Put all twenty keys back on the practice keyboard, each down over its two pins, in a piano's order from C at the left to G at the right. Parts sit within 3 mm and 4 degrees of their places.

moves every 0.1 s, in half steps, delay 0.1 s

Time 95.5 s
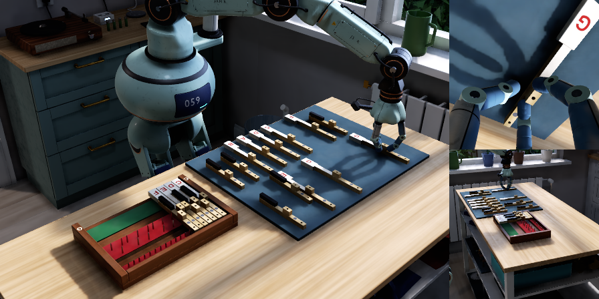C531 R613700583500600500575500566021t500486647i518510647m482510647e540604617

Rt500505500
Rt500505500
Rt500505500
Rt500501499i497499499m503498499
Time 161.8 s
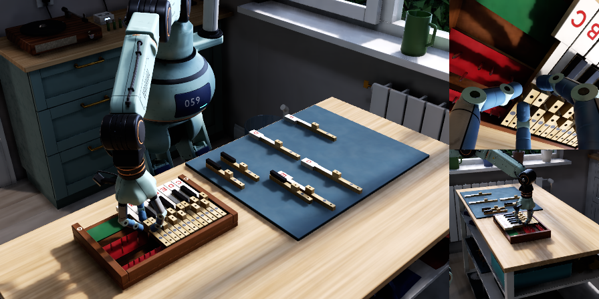C531 R454695489507600505574491567029t500486644i525513646m477512647e454602566

R496500498t500488503i495498500m503499500
R494496498t500485504i499499500m500501500
R494484498t500484504m499501500
R502470500t500483504i501501500
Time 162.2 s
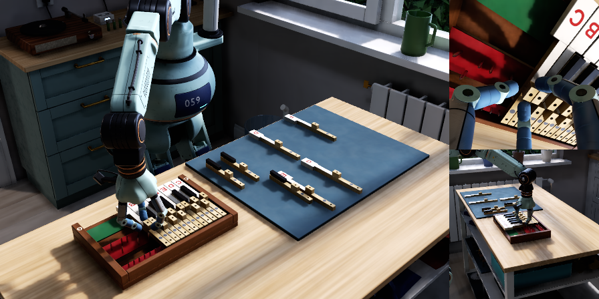C531 R454694489507600505574491567030t500480645i521512646m479512647e454601567

R531460516t500497501
R562460535t500504499
R581470548500502502500t500507499
R588486553500502502500
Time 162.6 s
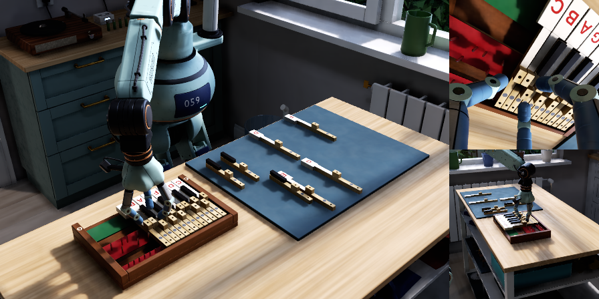C531 R460687492507600505574491567037t500470648i521513646m478513647e458590569

R592496553500502502500
R590498553500502502500
R592498553
R590500553498500502500
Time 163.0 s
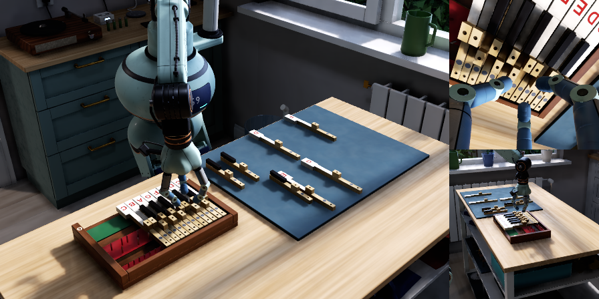C531 R482685505505600504575493566034t500475647i521513646m478513647e472575576

R590500553
R592498553
R592500551500502500500
R590500551500502502500
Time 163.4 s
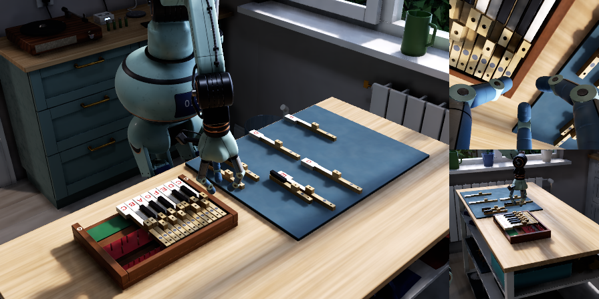C531 R502685517504600503575495565034t500475647i521513646m478513647e483570582

R590500553
R590500553498502502500
R592500553
R592500553
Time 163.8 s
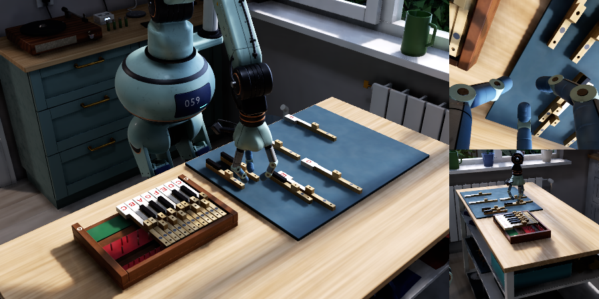C531 R520685527503600502576497564034t500475647i521513646m478513647e491567587

R590500553500500500500
R592500553500500502500
R592500553498502502500
R590500551
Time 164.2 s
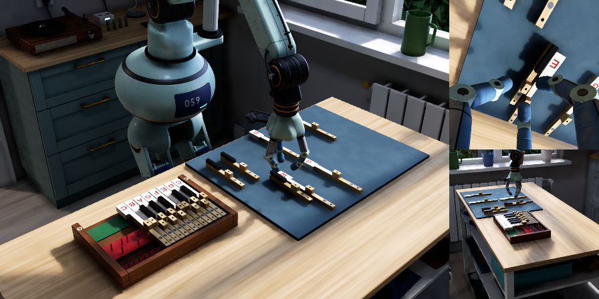C531 R540685538501600501577498564034t500475647i521513646m478513647e502567593

R588500551
R583502548500500502500
R562504535
R538506523
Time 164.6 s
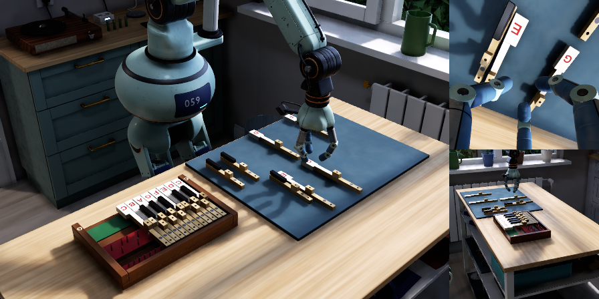C531 R561685550500600500577500564034t500475647i521513646m478513647e514571600

R515506509
R504502502
R500500500
hold
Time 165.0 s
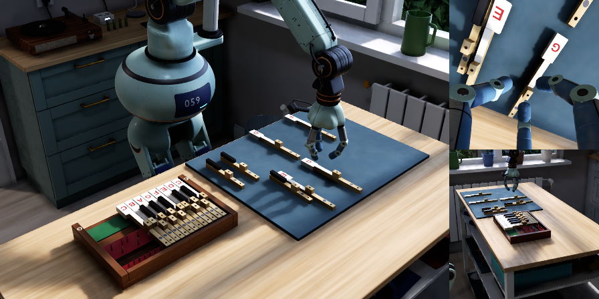C531 R564686552500600500577500563034t500475647i521513646m478513647e515571601

hold
B500496500
B500489500
B500482500
B499475500
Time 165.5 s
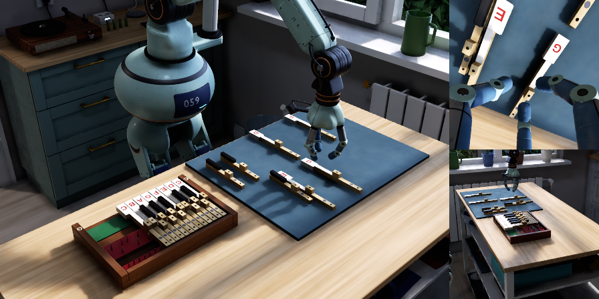C531 R563686551500600500577500564034t500475647i521513646m478513647e513571599

B499471500
B499468500
B500468499
B500469499
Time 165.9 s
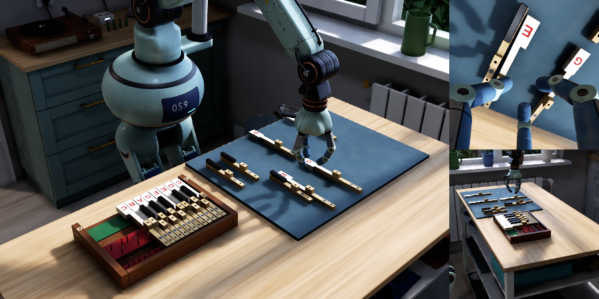C531 R553686543500600500577500563034t500475647i521513646m478513647e504571591

B500473500
B499478500
B499484500
B500492500
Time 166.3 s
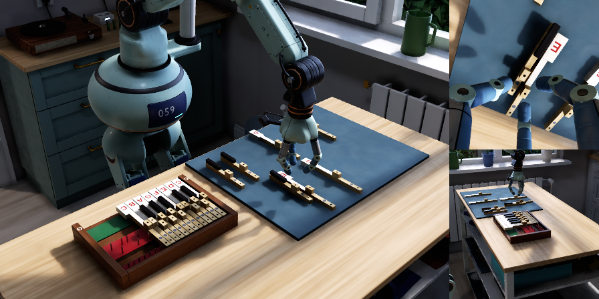C531 R544686535500600500577500563034t500475647i521513646m478513647e495571583

hold
hold
hold
hold
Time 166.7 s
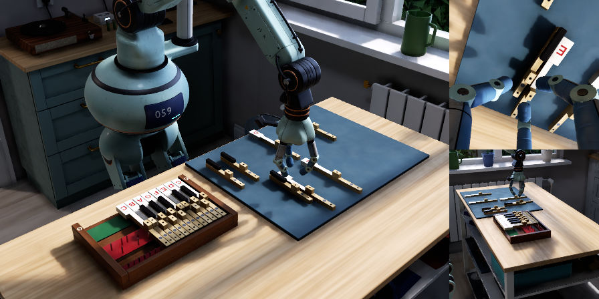C531 R543686534500600500577500563034t500475647i521513646m478513647e493571582

hold
hold
hold
R500514500
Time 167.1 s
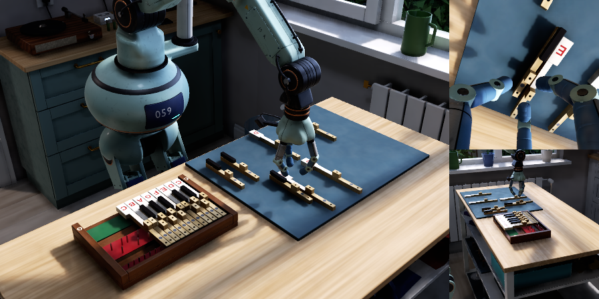C531 R543686534500600500577500563034t500475647i521513646m478513647e493571582

R500528498
R502534498
R502530498
R500520500
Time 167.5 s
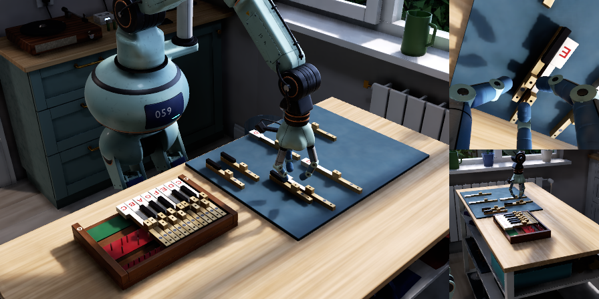C531 R543692533500600500577500563034t500475647i521513646m478513647e495575580

hold
R498502500
hold
hold
hold
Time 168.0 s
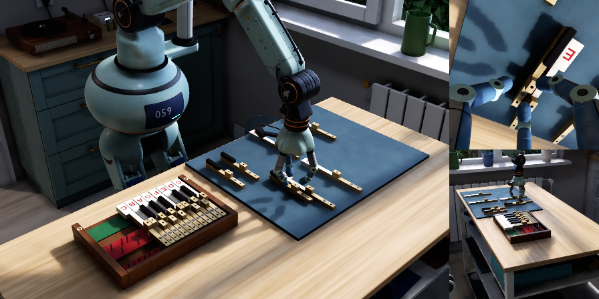C531 R543693533500600500577500563034t500475647i521513646m478513647e495576580

R500504500
R500510500
R500518500
R502522500t500505500i496497500m504497500
R502522500
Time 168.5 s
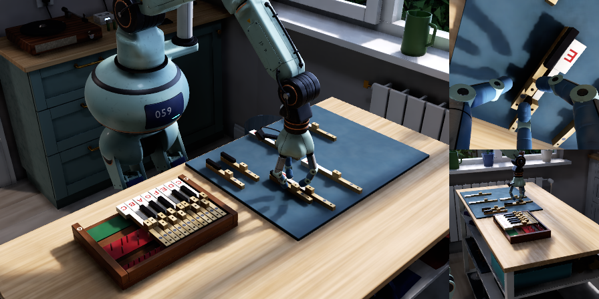C531 R543696533500600500577500563034t500475647i521513646m478513647e496578579

R500520500t500505500m505497500
R500516500t500505500i496498500m505497500
R500508500t500505500i496498500m502499500
Rt500505500i500501500m500500499
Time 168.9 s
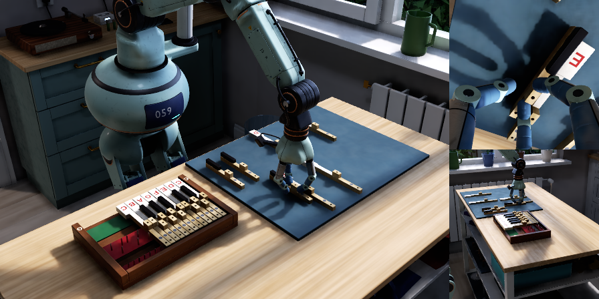C531 R543700533500600500577500563023t500481647i518510647m483510647e497580579

Rt500505500i500501500
Rt500505500
Rt500505500
Rt500505500
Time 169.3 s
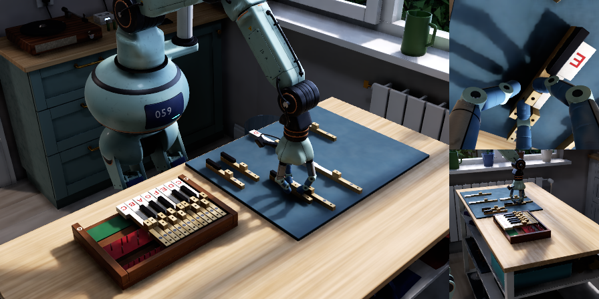C531 R543700533500600500577500563020t500488647i518510647m482510646e497580579

Rt500505500
Rt500505500m500501501
Rt500501499i497499499m502500500
Rt500503498i493496497m506497498
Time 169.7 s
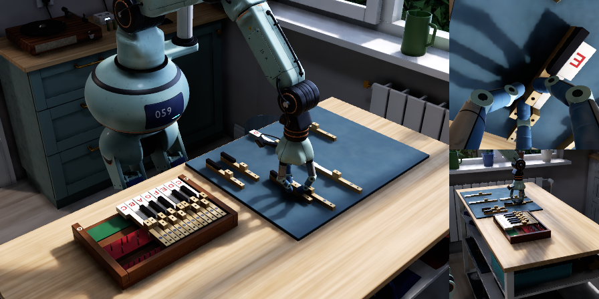C531 R543700533500600500577500563017t500493647i518510647m481510646e497580579

Rt500504497i490495496m509496496
Ri491495496m508496496
Rt500503498m508497496
hold
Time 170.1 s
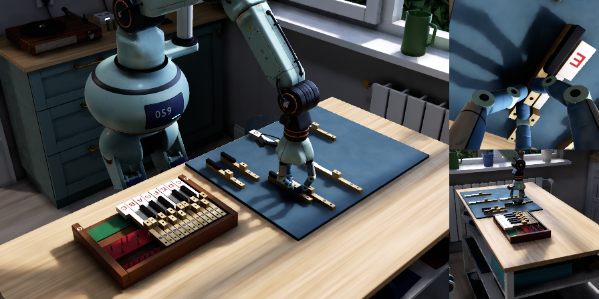C531 R543700533500600500577500563011t500497644i516507646m483508646e497580579

Rm508498497
hold
Rt500501500
hold
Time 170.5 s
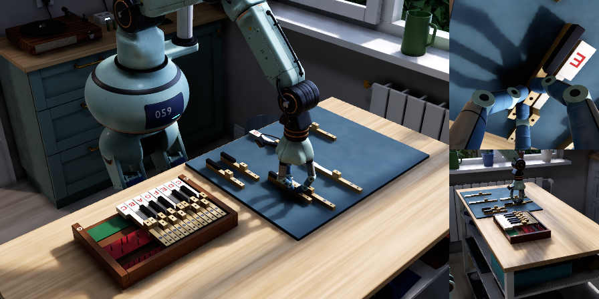C531 R543700533500600500577500563010t500497644i516507646m483507646e497580579

hold
hold
R500496500
R500482500
R498464498
